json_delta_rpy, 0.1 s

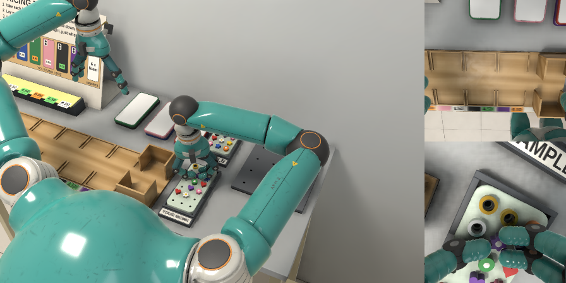R 420 -16 26, 6 -10 -99, 52 -84 11, 6, tips 0 -12 129, 12 11 130, -12 10 130. L 427 266 245, 0 0 -100, 0 -100 0, 126, tips 0 75 145, 12 -74 147, -12 -74 147. Base. Camera -287 -416 928, 65 33 -69, 45 -89 0

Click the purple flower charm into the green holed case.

{"right": {"grip": 0.08}}
